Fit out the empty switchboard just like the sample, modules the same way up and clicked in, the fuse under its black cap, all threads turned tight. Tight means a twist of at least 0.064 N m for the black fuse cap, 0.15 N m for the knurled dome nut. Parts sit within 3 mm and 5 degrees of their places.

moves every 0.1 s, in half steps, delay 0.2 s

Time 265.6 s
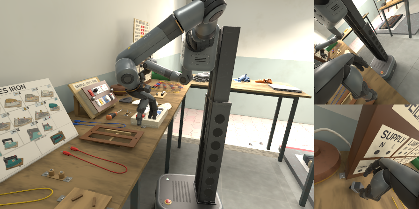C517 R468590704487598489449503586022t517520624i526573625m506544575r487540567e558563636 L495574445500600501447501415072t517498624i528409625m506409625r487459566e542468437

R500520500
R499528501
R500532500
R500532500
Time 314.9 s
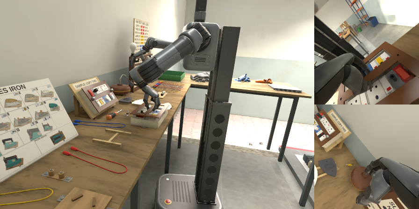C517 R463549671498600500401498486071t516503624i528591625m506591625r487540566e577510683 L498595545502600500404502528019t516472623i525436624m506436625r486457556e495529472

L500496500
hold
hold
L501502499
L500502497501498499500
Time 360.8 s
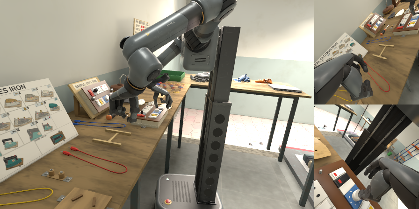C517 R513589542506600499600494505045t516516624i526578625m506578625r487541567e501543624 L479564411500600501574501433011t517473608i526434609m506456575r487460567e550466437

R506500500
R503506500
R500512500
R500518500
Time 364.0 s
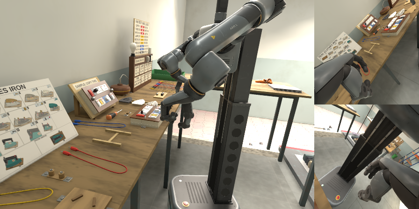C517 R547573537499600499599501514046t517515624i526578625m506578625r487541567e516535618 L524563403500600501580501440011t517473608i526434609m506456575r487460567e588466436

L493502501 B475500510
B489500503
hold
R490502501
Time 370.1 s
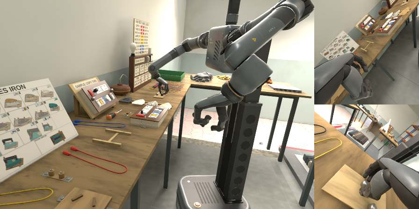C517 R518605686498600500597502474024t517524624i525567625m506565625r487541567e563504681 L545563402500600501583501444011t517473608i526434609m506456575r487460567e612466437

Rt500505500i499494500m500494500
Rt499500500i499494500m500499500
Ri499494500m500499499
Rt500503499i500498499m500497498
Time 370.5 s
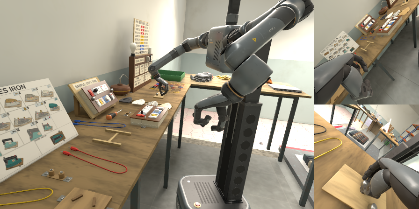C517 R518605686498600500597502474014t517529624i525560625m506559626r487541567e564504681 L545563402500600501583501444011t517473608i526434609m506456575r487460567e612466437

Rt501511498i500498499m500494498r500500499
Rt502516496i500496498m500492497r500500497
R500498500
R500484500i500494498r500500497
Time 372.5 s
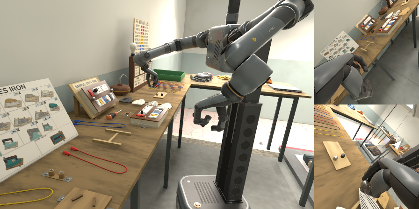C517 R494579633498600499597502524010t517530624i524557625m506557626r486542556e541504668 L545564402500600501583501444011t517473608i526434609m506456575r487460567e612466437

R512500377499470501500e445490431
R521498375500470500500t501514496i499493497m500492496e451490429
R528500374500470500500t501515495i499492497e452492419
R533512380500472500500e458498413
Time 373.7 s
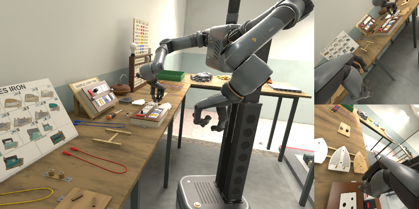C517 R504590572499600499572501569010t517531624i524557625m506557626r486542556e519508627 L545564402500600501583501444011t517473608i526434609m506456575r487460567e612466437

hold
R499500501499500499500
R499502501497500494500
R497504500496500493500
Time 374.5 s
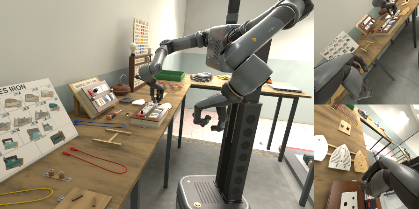C517 R504591572503600496572500570010t517531624i524557625m506557626r486542556e519509627 L545563402500600501583501444011t517473608i526434609m506456575r487460567e612466437

R500504500
R501508501
R501508501
R500506500500506500500
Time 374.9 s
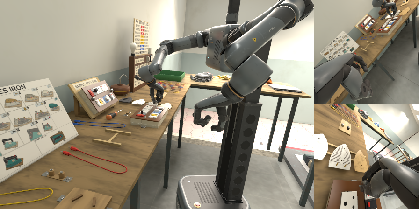C517 R504592572504600496572500570010t517531624i524557625m506557626r486542556e519509627 L545563402500600501583501444011t517473608i526434609m506456575r487460567e612466437

R501504499500532500500
R503504500500564500500
R501504501499588501500e512508543
R504506502499602501500t501514496i499493498m500492496
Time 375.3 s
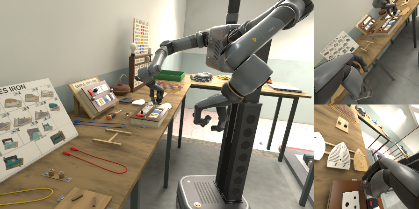C517 R504593572503600496579500561010t517531624i524557625m506557626r486542556e520511628 L545564402500600501583501444011t517473608i526434609m506456575r487460567e612466437

R503506500497608500500t501516495m500491495e527506570
R503508500497610500500i499492497
R501508499499610501500
R503506497497610500500e548492581
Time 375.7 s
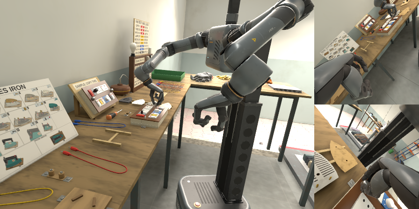C517 R504595572499600494600501492010t517531624i524557625m506557625r486542556e524512640 L545564402500600501583501444011t517473608i526434609m506456575r487460567e612466437

R502502496497610500500
R500504497499608501500
R499504499499596501500
R499504499499582501500e544502541
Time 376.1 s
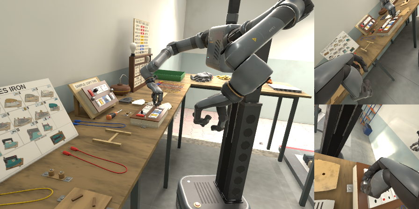C517 R504596571494600495560500420009t516530624i524556624m506556625r486542556e534511658 L545563402500600501583501444011t517473608i526434609m506456575r487460567e612466437

R500504497499576501500e554532535
R500502497499574501500
R500502497497572503500
R499504496497576503500t503517495m500492497e578594505
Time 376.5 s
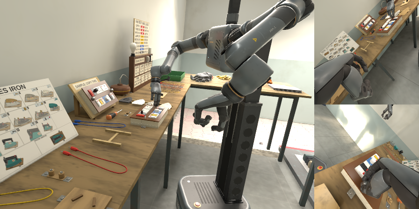C517 R504595571493600499498499400009t516530624i524556624m506556625r486542556e544512668 L545563402500600501583501444011t517473608i526434609m506456575r487460567e612466437

R499504496499590501500
R497502497500604503500
R497504497500610503500
R496504498501610501500
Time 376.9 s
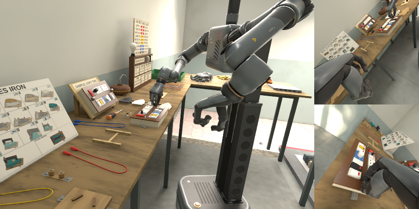C517 R504595571493600501441497419010t516530624i524556624m506557625r486542556e560531669 L545563402500600501583501444011t517473608i526434609m506456575r487460567e612466437

R496502498501610501500e536588397
R494502500501610501500
R496504501501610501500
R496502501501608501500e502542376
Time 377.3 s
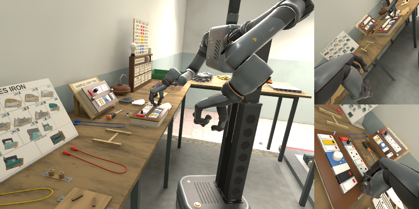C517 R503595571497600504401497490010t516530624i524556624m506556625r486542556e573553651 L545563402500600501583501444011t517473608i526434609m506456575r487460567e612466437

R499502501503596500500
R499502501503576500500e487510417
R499502499503542500500
hold
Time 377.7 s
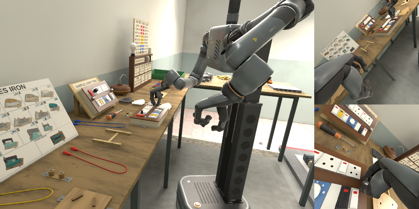C517 R503596572501600504423498564009t516530624i524556624m506556625r486542556e575563626 L545563402500600501583501444011t517473608i526434609m506456575r487460567e612466437

hold
R499502499500500500500
R500502500499498501500t503513497i500496499m500494498
R501502499494494503500t501504499i500499499m500498499
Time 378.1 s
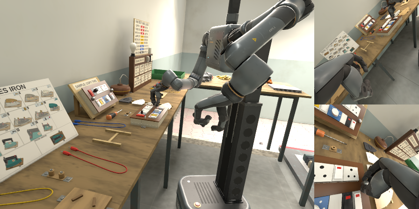C517 R503596572502600505437497577009t516530624i524556624m506556625r486542556e573563620 L545563402500600501583501444011t517473608i526434609m506456575r487460567e612466437

R503500500490490504500t500499500i500501500m500501500
R503496500493488504500t500498500i500501500m500501500
R501494499499480501500t500498500i500501500m500502500
R500496497500456500500t500498500i500502500m500502500
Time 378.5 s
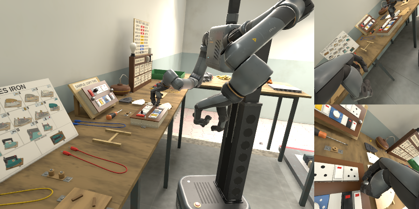C517 R503596572499600501434499575012t517529624i524558624m506557625r486542556e575563623 L545564402500600501583501444011t517473608i526434609m506456575r487460567e612466437

R500496497500430500500t500495499i501507499m500507499r500499502e495480583
R503498500500408500500t500497500i501507500m500509499r500499505
R501498501499394499500t500499500m500507499r500497506e491448620
R503498500499388499500t500503501m500502500r500498506
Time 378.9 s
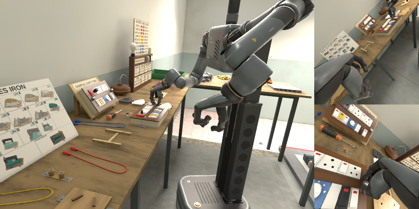C517 R503595572499600500413499550018t517526624i525561624m506561625r486542556e575561634 L545564401500600501583501444011t517473608i526434609m506456575r487460567e612466437

R501498499499388499500t500503500r500499506e471418608
R501498499497388500500
R501496501497390500500
R501496501499398499500
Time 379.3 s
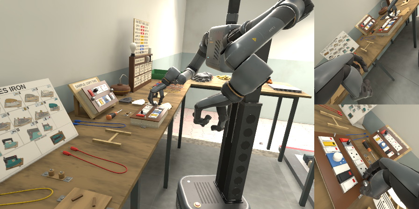C517 R504595571499600501405499469023t517526624i525566625m506567625r487540564e571547659 L545563402500600501583501444011t517473608i526434609m506456575r487460567e612466437

R499496501499404499500e414390527
R497496503499410499500
R496498504499416499500
R497498503499416499500
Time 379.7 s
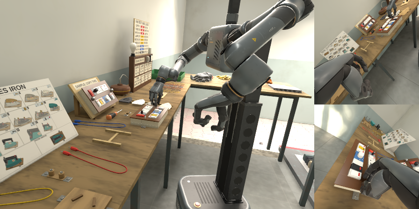C517 R505594571498600500456499410022t517527624i525566625m506566625r487540566e556525670 L545563402500600501583501444011t517473608i526434609m506456575r487460567e612466437

R499496501500412497500
R500496500500408497500
R500496497500402497500
R500496500500392497500
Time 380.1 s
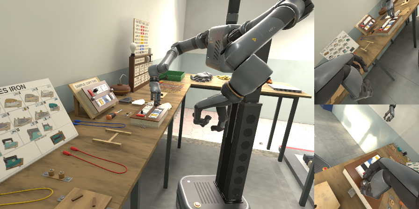C517 R504594572497600500519501402022t517527624i525566625m506566625r487540566e541511665 L545563402500600501583501444011t517473608i526434609m506456575r487460567e612466437

R499496499500388497500
R499496499501386499500
R500500500501394499500e457500417
R499504499501410499500
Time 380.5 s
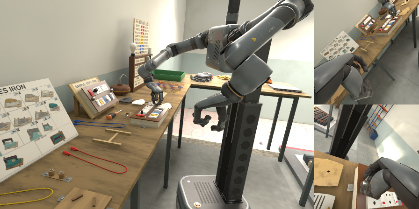C517 R504594572498600498583501444022t517527624i525566625m506566625r487540566e530515650 L545563402500600501583501444011t517473608i526434609m506456575r487460567e612466437

R499504499503440500500
R500502500503474500500
hold
hold
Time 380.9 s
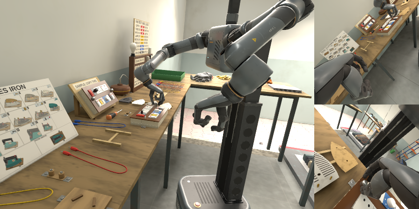C517 R504595572499600498600501506022t517527624i525566625m506566625r487540566e523515636 L545564401500600501583501444011t517473608i526434609m506456575r487460567e612466437

Rm500499500
R500500500500502500500t500505500i500495500m500495500
R500500500500506500500
R501500501500508500500m500495500
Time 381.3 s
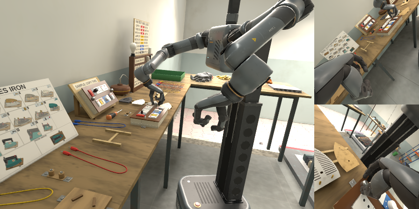C517 R504595572499600499600501509022t517527624i525566625m506566625r487540566e523515635 L545563402500600501583501444011t517473608i526434609m506456575r487460567e612466437

R501500501500506500500t500499500i500495500m500494500
R503500500500506500500i500495500m500494500
R503500500500506500500i500495500m500500499
R500500500500506500500t501503499i500499499m500498499
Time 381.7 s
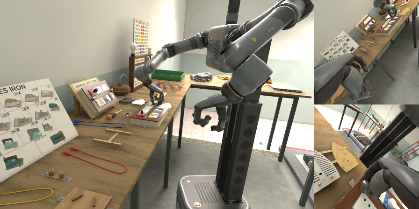C517 R504595572499600499600501504015t516529624i525561625m506561625r487540566e523515636 L545564402500600501583501444011t517473608i526434609m506456575r487460567e612466437

R497502500500512500500t502515496i500496498m500495497r500500499
R499502501500538500500t503523493i499492497m500490496r500500497
R500500500500566500500t502519494i499492497e521498549
R503498500499590501500t502520494i499490497m500490496r500500497
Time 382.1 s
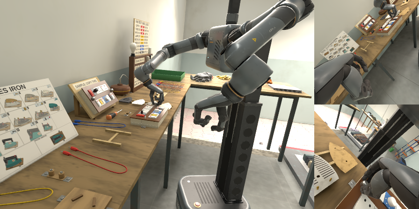C517 R504595572499600499600501498013t516529623i525559624m506558624r487540566e524516638 L545564402500600501583501444011t517473608i526434609m506456575r487460567e612466437

R503498500499604501500t503522492i499489496m500489495r500500497
R503498500500610500500t503521493i499490496m500490495e550488581
R501500499500610500500t504524492i499489496m500489495r500500497
R500500500500602500500t504526490i499488495m500487493r500500497
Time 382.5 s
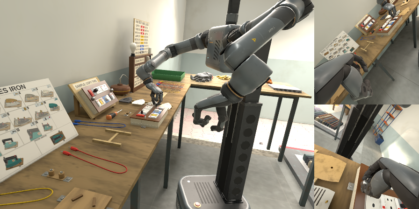C517 R504595572498600499579501438010t516531623i524558624m506558624r487540562e531516651 L545563402500600501583501444011t517473608i526434609m506456575r487460567e612466437

R501500501499594501500t504528489i499487495e553494555
R501500499499588501500t504527489m500486493r500501498e562524544
R501498499499584501500
R501498499499584501500
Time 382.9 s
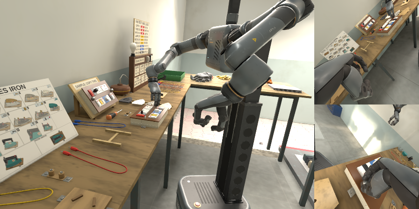C517 R504595571498600500512500401009t516532623i524558624m506558624r487540559e542513665 L545563402500600501583501444011t517473608i526434609m506456575r487460567e612466437

R502498496500588500500r500501499e582588503
R502498496500596500500
R500498497500604500500
R500498497501610501500r500501499
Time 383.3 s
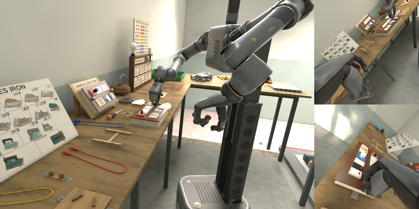C517 R504595571499600500450499414009t516532623i524558624m506558624r487541558e557527670 L545563402500600501583501444011t517473608i526434609m506456575r487460567e612466437

R500498497501612501500
R499498499501612501500e534586398
R499498499500612500500
R497498500500612500500
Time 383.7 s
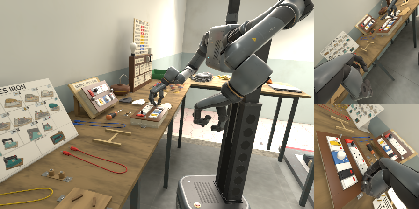C517 R504595572499600499402499478009t516532623i525558624m506558624r486542557e573550656 L545563402500600501583501444011t517473608i526434609m506456575r487460567e612466437

R499498499501604499500e501540380
R500498500501590499500
R500498500501560499500
R500498500501526499500
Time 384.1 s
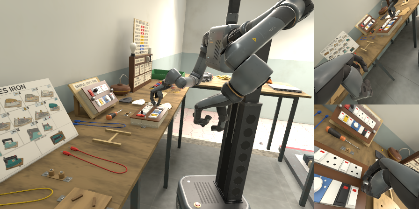C517 R503595572499600499418500557009t516532623i524558624m506558624r486543556e576562631 L545563402500600501583501444011t517473608i526434609m506456575r487460567e612466437

hold
hold
hold
Rt504519494i499491497m500490495
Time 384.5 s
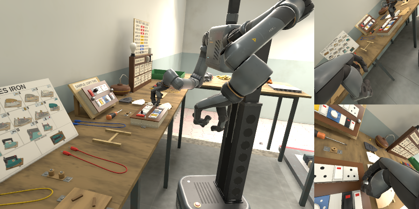C517 R503596572499600500437500577009t516532623i524558624m506558624r486543556e576564622 L545564402500600501583501444011t517473608i526434609m506456575r487460567e612466437

hold
R500496500
Rt503519494
hold
hold
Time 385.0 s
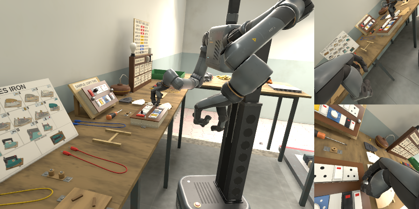C517 R503595572499600500436500577010t517531623i525558625m506558624r486543556e576564622 L545563402500600501583501444011t517473608i526434609m506456575r487460567e612466437

R500496500500496500500t502514496i499493498m500493497
R500494500501490501500t500504499i500498499m500498499
R500492500501488501500t500499500i500501500m500501500
R500490500500484500500t500499500i500501500m500501500
R500492500497460500500t500499500i500501500m500502500
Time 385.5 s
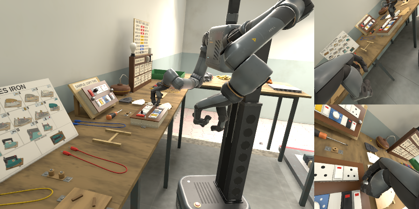C517 R503595572499600500434499575011t517531624i525559625m506558625r486543556e576564623 L545564402500600501583501444011t517473608i526434609m506456575r487460567e612466437

R501498499499432499500t500498500i500502500m500502500e497482582
R503502500500410500500t500496500i501506500m500507500r500499502
R501500501500396500500t500498500m500507500r500499505
R501500501499390499500m500505500r500500506e485434620
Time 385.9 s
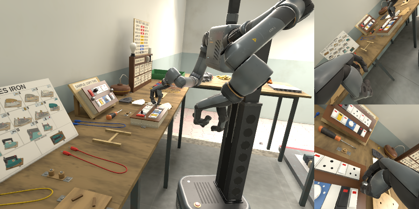C517 R503594572499600500414499551015t517529624i525560625m506560625r486543556e576562633 L545564401500600501583501444011t517473608i526434609m506456575r487460567e612466437

R503500500499388499500t500501500m500501500r500499505
R504500499499386499500r500499505
R503500500499388499500r500499504e440396580
R501500501499394499500r500499503
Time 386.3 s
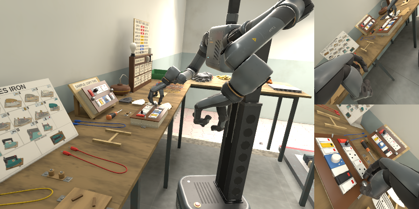C517 R503593572498600501404499471023t516527624i525566625m506567625r487542562e572548658 L545563402500600501583501444011t517473608i526434609m506456575r487460567e612466437

R500500503497402497500
R498498504497408497500
R496498504499412499500
R497498503500414497500
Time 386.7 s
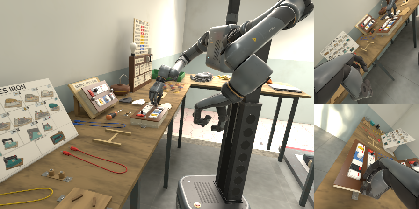C517 R505594571498600501455500411022t517527624i525566625m506566625r487540566e557526670 L545563402500600501583501444011t517473608i526434609m506456575r487460567e612466437

R499498501500410497500
R500498500499406496500
R500498500499400496500
R500498500500394497500
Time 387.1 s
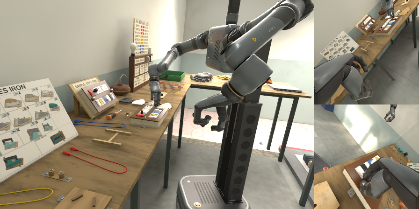C517 R504594572497600500521501402022t517527624i525566625m506566625r487540566e541513665 L545563402500600501583501444011t517473608i526434609m506456575r487460567e612466437

R500498500501390499500
R500498500501388499500e447506410
R499502499501398499500
R499506499501412499500
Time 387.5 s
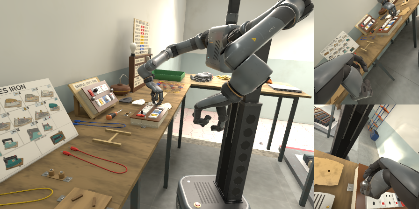C517 R504594572497600499584502446022t517527624i525566625m506566625r487540566e530516650 L545563402500600501583501444011t517473608i526434609m506456575r487460567e612466437

R500506500503442497500
R500502500503476500500
hold
hold
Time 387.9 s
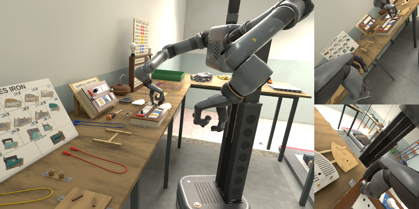C517 R504595572499600498600501507022t517527624i525566625m506566625r487540566e524517636 L545564401500600501583501444011t517473608i526434609m506456575r487460567e612466437

hold
hold
hold
R501502501
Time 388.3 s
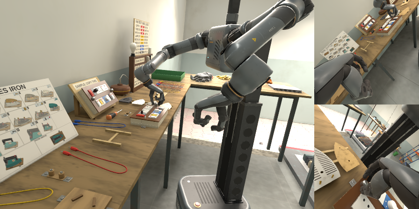C517 R504595572498600499600502509022t517527624i525566625m506566625r487540566e524517636 L545563402500600501583501444011t517473608i526434609m506456575r487460567e612466437

hold
hold
hold
R500500500500504500500t500505500i500495500m500496500
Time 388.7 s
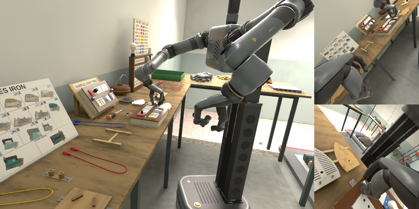C517 R504595572498600499600502509022t517527624i525566625m506566625r487540566e524517636 L545563402500600501583501444011t517473608i526434609m506456575r487460567e612466437

R500500500500506500500t500506500i499494500m500495500
R500500500499506499500i499494500m500494500
R503500500499508499500t500500499i499494500m500494500e498494504
R503500500500508500500i499494500m500494500
R501500499500506500500t501503499i500498499m500499499
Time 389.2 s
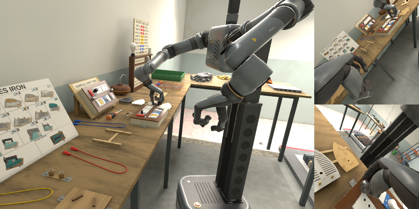C517 R504595572499600499600501506014t516530624i525561625m506561625r487540566e524517636 L545564402500600501583501444011t517473608i526434609m506456575r487460567e612466437

R500500500500506500500t502516496i500495497m500496497r500500499
R499500501500512500500t503526492i499491496m500492495r500500497
R500500500500538500500t504532488i499487495m500487494
R503498500500566500500i499486495r500500497
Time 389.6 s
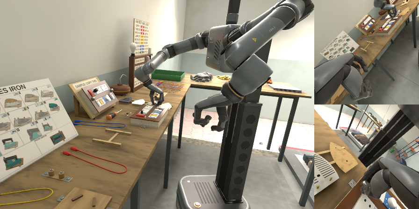C517 R504595572499600499600501500013t516529624i524558625m506559625r487540566e524516637 L545563402500600501583501444011t517473608i526434609m506456575r487460567e612466437

R504498499499588501500r500500497
R504498499499604501500e543492580
R503498500500610500500m500488494r500500497
R501498499500610500500
